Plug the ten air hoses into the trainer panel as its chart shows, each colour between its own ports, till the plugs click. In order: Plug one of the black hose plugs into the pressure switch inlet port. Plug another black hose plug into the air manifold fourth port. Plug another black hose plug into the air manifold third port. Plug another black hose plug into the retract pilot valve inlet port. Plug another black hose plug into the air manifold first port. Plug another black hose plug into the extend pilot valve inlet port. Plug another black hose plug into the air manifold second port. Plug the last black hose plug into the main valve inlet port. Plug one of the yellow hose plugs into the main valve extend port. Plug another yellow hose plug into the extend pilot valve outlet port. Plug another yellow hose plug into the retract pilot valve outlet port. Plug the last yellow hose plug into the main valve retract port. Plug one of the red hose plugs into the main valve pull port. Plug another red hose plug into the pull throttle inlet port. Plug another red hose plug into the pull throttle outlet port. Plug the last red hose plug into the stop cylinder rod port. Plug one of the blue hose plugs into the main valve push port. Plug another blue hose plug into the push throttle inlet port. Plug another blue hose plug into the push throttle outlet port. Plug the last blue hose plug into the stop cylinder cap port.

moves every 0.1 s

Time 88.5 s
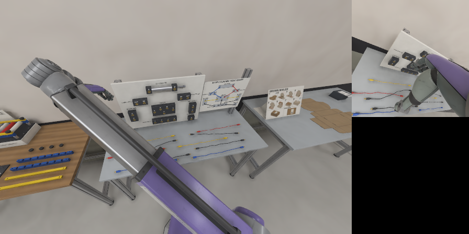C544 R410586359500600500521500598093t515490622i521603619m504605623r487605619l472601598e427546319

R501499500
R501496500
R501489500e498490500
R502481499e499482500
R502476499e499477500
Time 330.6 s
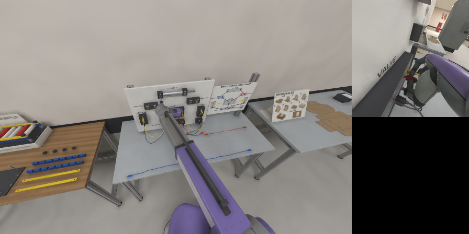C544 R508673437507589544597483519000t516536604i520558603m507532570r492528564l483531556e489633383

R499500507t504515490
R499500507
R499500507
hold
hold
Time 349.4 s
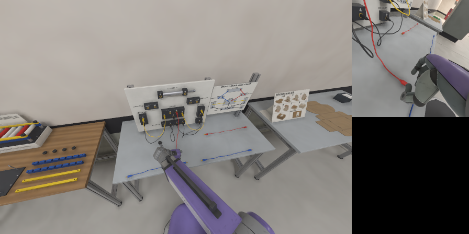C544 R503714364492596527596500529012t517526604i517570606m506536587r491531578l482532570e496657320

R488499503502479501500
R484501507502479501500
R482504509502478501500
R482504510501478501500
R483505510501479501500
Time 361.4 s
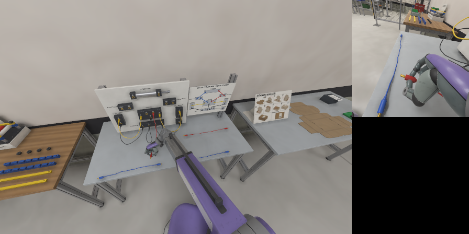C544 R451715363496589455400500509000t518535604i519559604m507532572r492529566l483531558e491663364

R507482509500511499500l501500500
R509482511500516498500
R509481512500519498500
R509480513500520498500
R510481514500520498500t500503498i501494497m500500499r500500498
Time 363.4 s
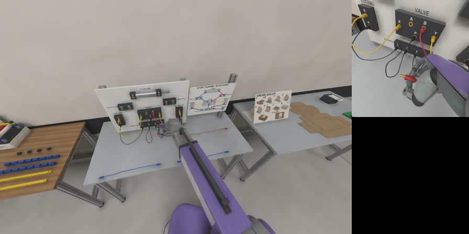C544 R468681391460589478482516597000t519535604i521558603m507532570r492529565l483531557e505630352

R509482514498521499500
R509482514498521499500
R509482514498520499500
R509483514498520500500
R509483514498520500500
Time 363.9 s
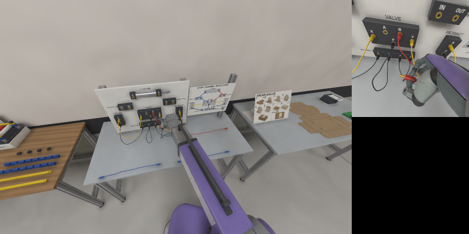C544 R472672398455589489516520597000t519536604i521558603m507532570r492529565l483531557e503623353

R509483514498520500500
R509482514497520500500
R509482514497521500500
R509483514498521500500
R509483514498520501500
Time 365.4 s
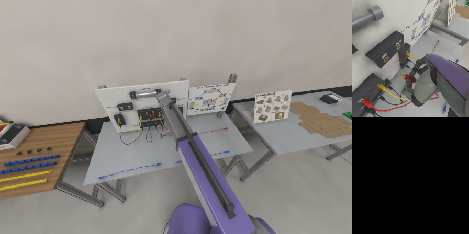C544 R483650423458586527588533534000t520536604i521558604m507532570r492529565l483531557e490602374

R500496517499515501500
R498499516500511501500
R498501515500507500500t500508495i500492496
R499501509500503500500t500507495i500493496
Rt500503497i499496498m500500499r499500498l500500499
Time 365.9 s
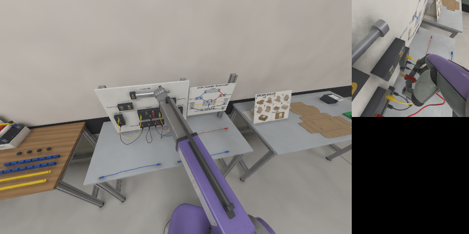C544 R482650431462586533592534518000t520536604i520559604m507532570r492529565l483531557e486601383

R501499499l500501500
Ri500496498
Rt499503497l501500501
hold
hold
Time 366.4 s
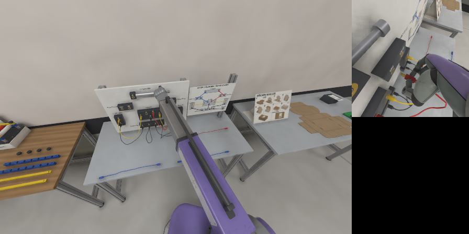C544 R482650431462586533592534518000t520536604i519560604m507532569r492529564l483531556e486601383

hold
hold
R501498500
R500499505499498500500
R499499511498497499500
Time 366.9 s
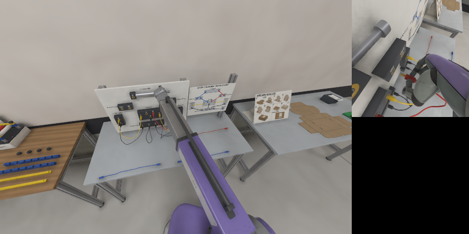C544 R482650432462586533592534518000t520536603i519560604m507532569r492529564l483531556e486601384

R498500511
R499499508
R500499504
R500498504
R500499503t499502499i501495497m500500501r500500499
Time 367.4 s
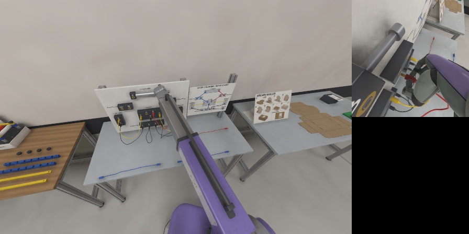C544 R481650436462587531592533520000t520536603i519560604m507532569r492529564l483531556e485601389

R500499502
R500499502
R500498502
hold
Rt499503498i501494497
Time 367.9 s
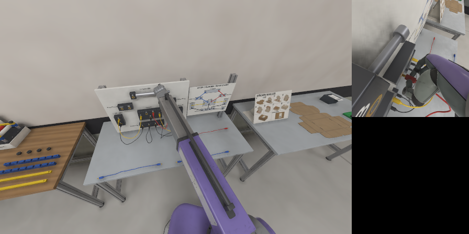C544 R481650438462587531592533520000t519535604i519559604m507532570r492529564l483531556e485601390

Rt499504497i501493496
Rt500505497i502492496
Rt500506496i502491495
Rt500507496
Rt500512493i502486491
R500499500t501513492i503485490
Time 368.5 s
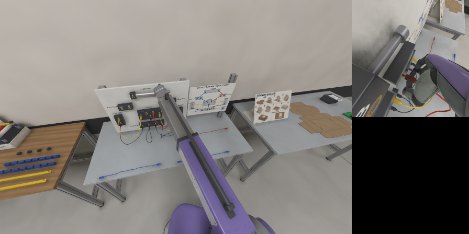C544 R481650438462587531592533520000t519536604i520559604m507532570r492529564l483531556e485601390

R500499502t501515491i503484489
R499499503
R499499504i503485490
R499499504
R499499505
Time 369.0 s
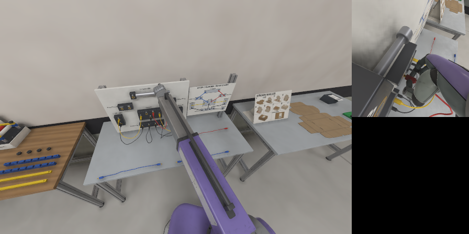C544 R480650439462587531592533519000t519536604i519558603m507532570r492529564l483531556e484601392

R498499506
R498499507
R498499508
R498500507
hold
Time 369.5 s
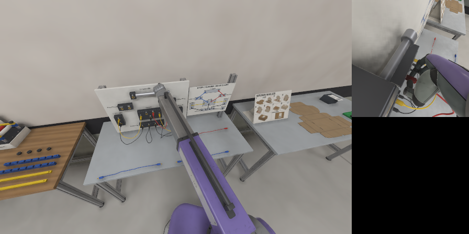C544 R480650441462587531592533519000t517536604i520558603m507532570r492529564l483531556e483601394

hold
R499499501
R500499498
R501499496
R501499495
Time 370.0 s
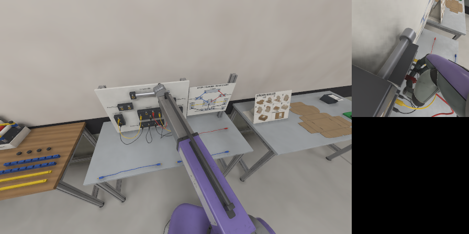C544 R480650440462587531592534519000t519536604i520558603m507532570r492529564l483531556e484601392

hold
hold
R501498497
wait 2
R501498498t500508495i501492495
R500498499t499500500i500501500r500500499l500500499
Rt500499500r500500499l500500499
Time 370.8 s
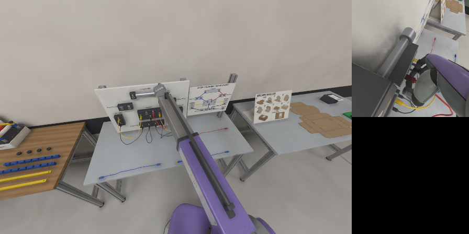C544 R480650440462587531592533520000t519535605i520560604m507532570r492529564l483531556e484601392

R501499499r500500501l500500501
R501499500t500499500i500499500r500500501l500500501
Rt500498500i500501500
R501498499t500495499i500504500m500500501l500500501
R501497498t499491500i498509501m500501508r500500503l500500505
R503494496i498509501m500502509r499502509l501499507
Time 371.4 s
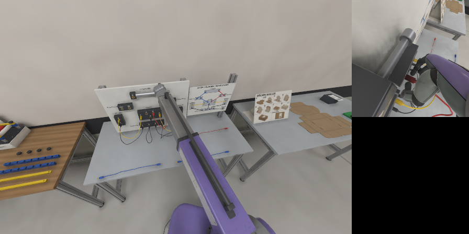C544 R480650440462587531592533520007t519528605i519566605m507533575r492529567l482531559e484601392

R505491493t498496500i498505501m500502509l500500506
R508486488t499500499m499503508r499501506l500502509
R511482483m499502507r500501505l500502507
R513479474m500501503r500501503l500501502
R514479467m500501503r500501502l500501502
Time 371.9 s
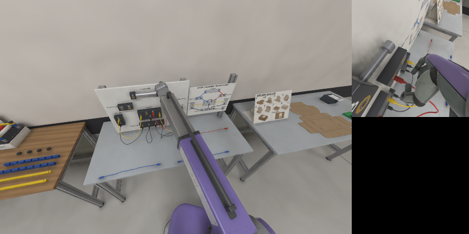C544 R484643434462587531592533520012t518526604i517570605m506535585r491531577l482532568e488595386

R513484464l500501502
R511489468l500501503
R507494479
hold
Rl500500501
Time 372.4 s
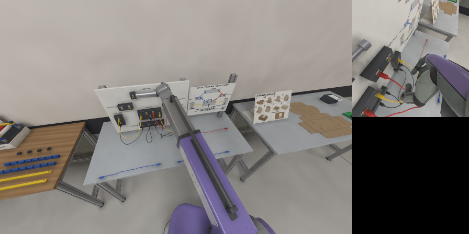C544 R488639422462587531592533520012t518526604i517570605m506536586r491532578l482533570e492591374

hold
hold
R508501491500501500500
R516504484500503500500
R530512484501508498500
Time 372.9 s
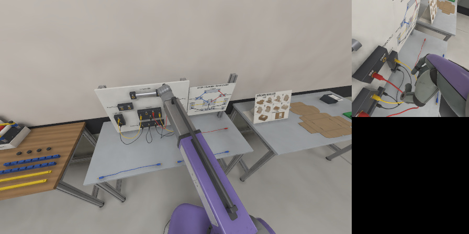C544 R492640418463587532593533517012t518526604i517570605m506536586r491532578l482532570e494592372

R541520490501513496500
R548527495501516495500
R551529497501517495500
R552530498501518494500
R552530498501519494500
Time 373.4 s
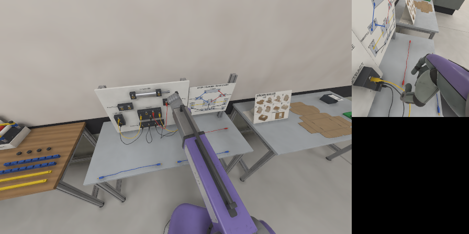C544 R516654417480589542596525492012t518526604i517570605m506536586r491532578l482532570e505604370

R552531499501519494500
R553532500500519494500
R552531501500518494500
R552531501499518494500
R552530501499518494500
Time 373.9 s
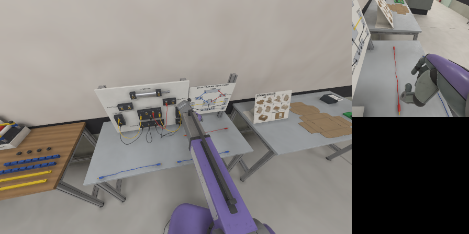C544 R542670417502590544591517463012t518526604i517570605m506536586r491532578l482532570e518619376

R552531501499519494500
R551531502498519494500
R551531502498518494500
R552531502498518495500
R552531501498518495500
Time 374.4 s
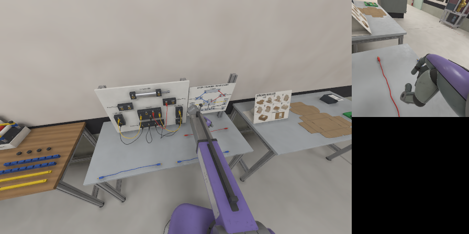C544 R568686418523590538576507436012t518526604i517570605m506536586r491532578l482532570e533635388

R551530502497518495500
R549529502497517495500
R543525502497514496500
R534520500498509498500
R520511499499505499500
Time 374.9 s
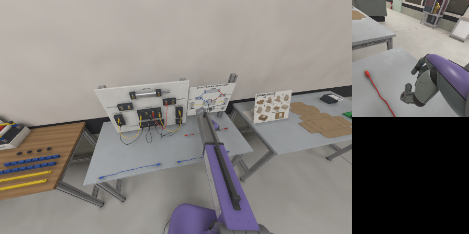C544 R589698418536589527560500420012t518526604i517570605m506536586r491532578l482532570e550649400

hold
R501499499
hold
hold
B503497500
B511489500
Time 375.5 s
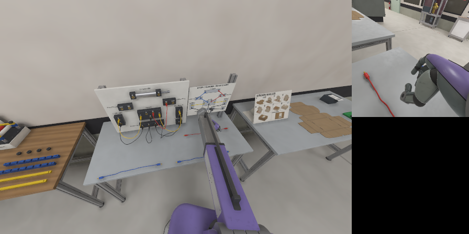C544 R590699418537589527559500419012t518526604i517570605m506536586r491532578l482532570e552651401

B521479500
B531469500
B537463500
B540460501
B539461501
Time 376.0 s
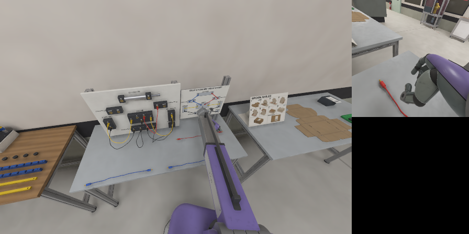C544 R595700416536589527559500419012t518526604i517570605m506536586r491532578l482532570e557652398

B535465500
B527473500
B516484500
hold
hold
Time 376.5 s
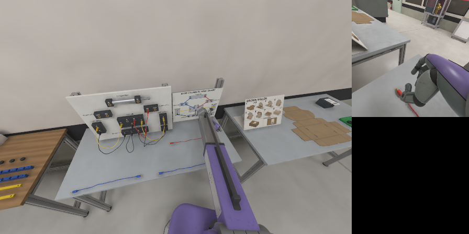C544 R589700416536589527559500419012t518526604i517570605m506536586r491532578l482532570e550652398

hold
hold
hold
hold
hold
R501499498
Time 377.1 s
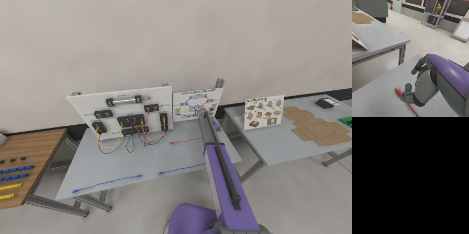C544 R590699419537589526559500419012t518526604i517570605m506536586r491532578l482532570e551651402

R502503497
R502519498
R501536499
R500544500
R500543500
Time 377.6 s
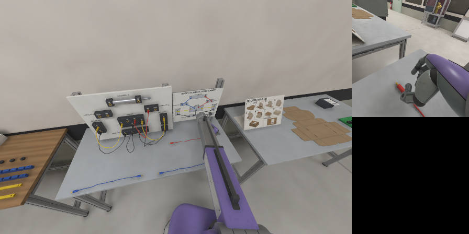C544 R590713419537589526559500419012t518526604i517570605m506536586r491532578l482532570e552661402

R500535500
R500527499
R500515499
hold
hold
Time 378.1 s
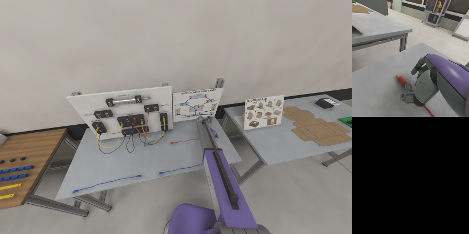C544 R590723419537589526559500419012t518526604i517570605m506536586r491532578l482532570e552672402

hold
R508503504
R513507508501500500500
R513512508
R508513504
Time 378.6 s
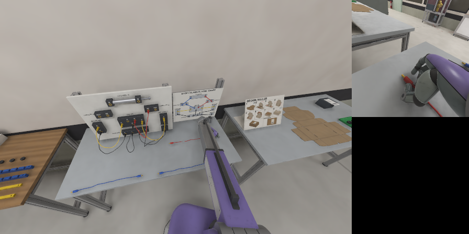C544 R594726422537589527559500419012t518526604i517570605m506536586r491532578l482532570e554674405

R503511501
R501507500
R500504499
R501503499
hold
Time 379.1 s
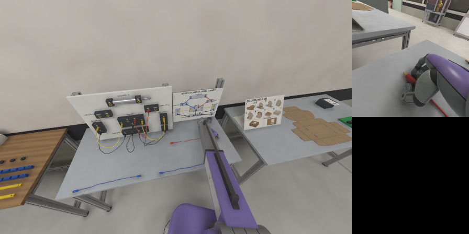C544 R594729422537589527559500419011t518526604i518569605m506536586r491532578l482532570e555678405

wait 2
Rt500503500i500498500
Rt500505500i500496500
hold
Ri501496500
Rt500502500i501496500
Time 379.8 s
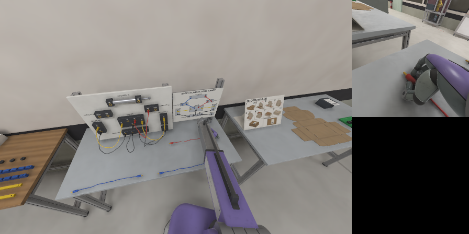C544 R594730422537589527559500419004t518531604i518564604m506536586r491532578l482532570e555678406

Ri500496500
Rt500502500i500496500
Rt499503501i500496500
Rt499499500i500500501
Rt500504498i501495498m500499498r500499498l501500499
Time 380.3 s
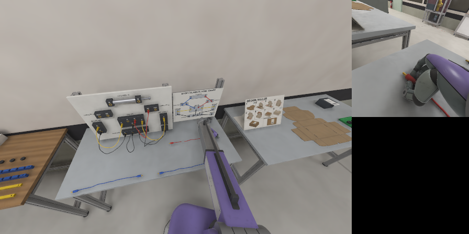C544 R594729422537589527559500419001t518533604i519561604m506536587r491532578l482532570e555678406

Rt501510495i502490494m500498496r500499496l501499496
Rt501514493i502488492m500498496l502499496
Rt501510495i502491494m500498496r500499496l502499496
Rt501507498i502493497m500498496r500499496l502500496
Rt501505499i501494498m500499496r500499496l501499496
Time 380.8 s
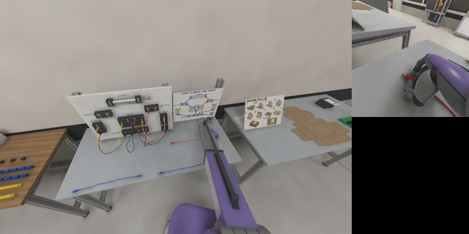C544 R594730422537589527559500419000t518536603i520559604m506533580r492530573l484531564e555678405

Rm501499496r500499496l501499496
Rt501506497i501492495m501499496r500499496l500499496
R500499499t501508496i502490494m500499496r500499496
R500493499i502489493m500499496r500499496l500500498
R500485499t501507497i501491495m500499496r500499496l500501498
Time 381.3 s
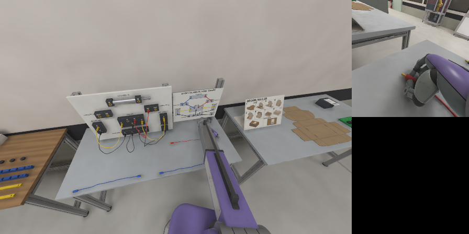C544 R594728422537589527559500419000t518536603i519559604m507532574r492528568l483530558e555677405

R496474498501497500500t501503499i500494497m500500497r500500496
R489465497501494501500m500500497r500500496l500501499
R476460494502490502500m500501498
R465461492502488502500i501494496m500501498r500500497
R456463491503487502500
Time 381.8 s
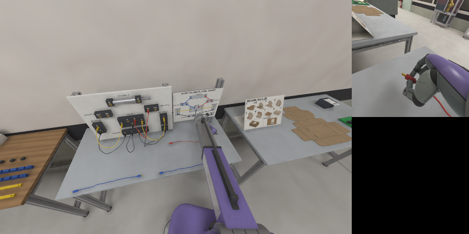C544 R583712420531589534569504428000t518535604i519560605m507532570r492528564l483531556e548662398

R453466490503487502500
R451468490503487502500t501505497i502493496
R451469491502487502500t501506496i502492495
R450470491502486503500t501507496i502491494
R450471490502486503500t501508496i501490494
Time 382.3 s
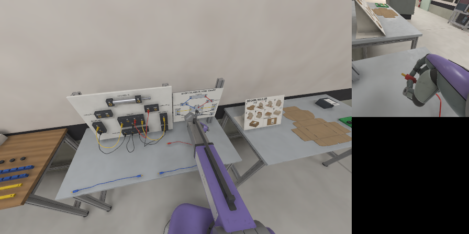C544 R558697417518588543583509446000t518536603i519559604m507532570r492528564l483531556e529648384

R450471490502487503500t501509496i501489494
R450471491502487503500
R450472491502487503500i502490494
R450472491502486504500t502509495
R450472491501487504500
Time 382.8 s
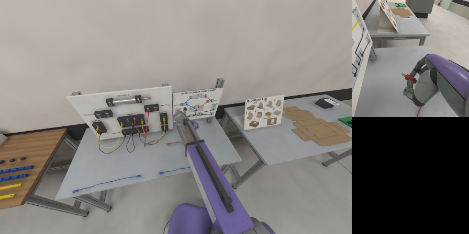C544 R533683413504587548593515466000t518536604i519559604m507532570r492528564l483531556e512635372

R450472491501487504500
R449473491501486503500
R449473491501486503500
R450473492501487504500
R450472493501487504500
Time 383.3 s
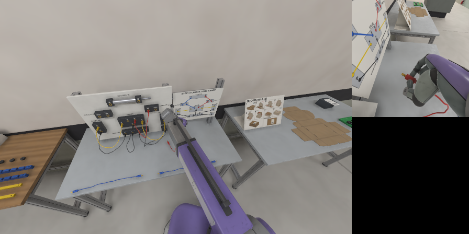C544 R507670410489587549597520487000t518536604i519559604m507532570r492528564l483531556e496623363

R450473493501486504500
R449473493501486504500
R449473494500486504500
R449473495500487504500
R449473497500487504500
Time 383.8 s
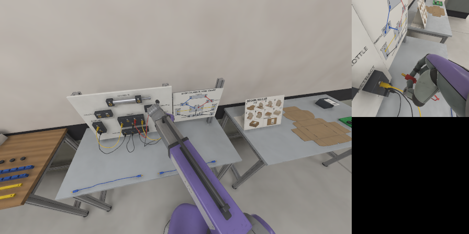C544 R481657407473585545596525510000t518536604i519559604m507532570r492528564l483531556e482611357

R450475500500487504500
R456479506500487503500
R465485512500489503500
R478492517500493502500
R490498518500496502500
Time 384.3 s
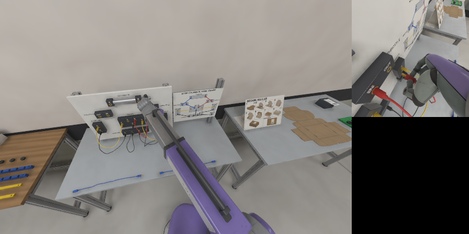C544 R463649412463584539592529525000t518536604i519559604m507532570r492528564l483531556e470603360

R497501512t502507496i502491494
Rt501503498i501494496
Rt501502499i501495497
hold
hold
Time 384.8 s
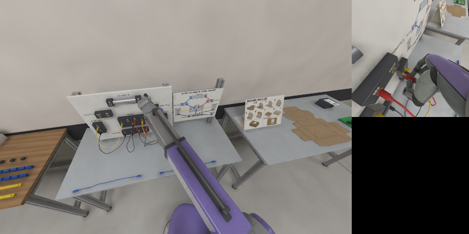C544 R462650414462584539592530526000t518536604i519560604m507532570r492528564l483531556e470604363

hold
hold
R502498500
hold
hold
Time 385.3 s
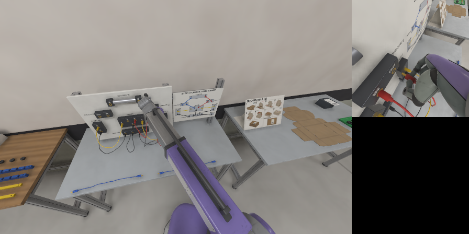C544 R462650415462584539592530526000t518536604i519560604m507532570r492528564l483531556e470604363

R501499499
hold
hold
R500500505501493497500
R498500511502487494500
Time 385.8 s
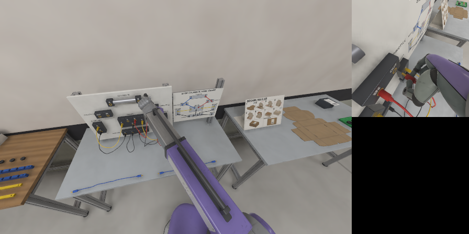C544 R462650416462585537591527532000t518536604i519560604m507532570r492528564l483531556e470604363

R498500512502488495500
R499499509
R500499505
R500499504501500500500
R500499503
